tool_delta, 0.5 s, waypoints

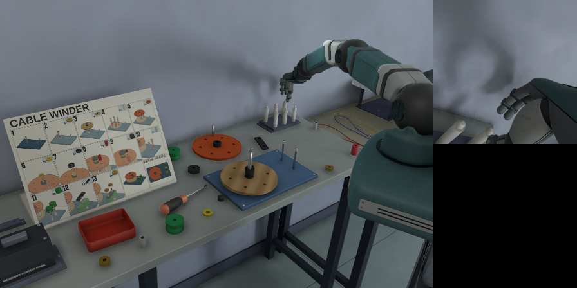R 318 677 1630, -3 98 21, -15 -21 97, 36, tips 15 21 124, 24 71 126, 7 72 125. Base. Camera 787, 2 49 87, 100 -3 0

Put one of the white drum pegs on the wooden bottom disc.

R500493535500500500485t500508498i499495499m500496500
